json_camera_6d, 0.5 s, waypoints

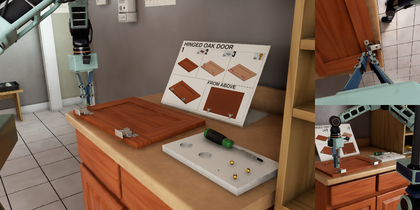R -278 -20 1166, 4 96 27, -78 20 -59, 8. Base. Camera 378, -3 -96 -29
{"arm": {"position": [-0.278, -0.020, 1.166], "rotation": [0.621, 0.187, -0.761, -0.783, 0.197, -0.590], "gripper": 0.008}, "base": [0.000, 0.000, 0.000]}

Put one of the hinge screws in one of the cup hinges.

{"arm": {"position": [-0.278, -0.018, 1.167], "rotation": [0.622, 0.193, -0.759, -0.782, 0.202, -0.589], "gripper": 0.000}, "base": [0.000, 0.000, 0.000]}
